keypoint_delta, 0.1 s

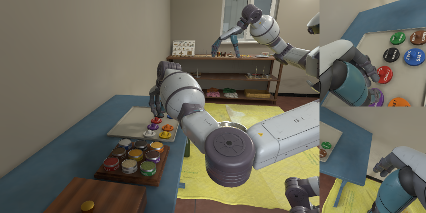R 397 147 1272, 0 100 0, -91 0 41, 119, tips 21 -14 152, 30 130 154, 6 130 155. L -11 382 943, 0 100 0, 55 0 -83, 14, tips 22 -42 152, 33 -76 154, 9 -76 154. Base. Camera 1265, -1 35 94, 100 2 0

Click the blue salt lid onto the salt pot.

R500500500500500500500500500 L531500546503500496497499506t500504501i500498500m500499500
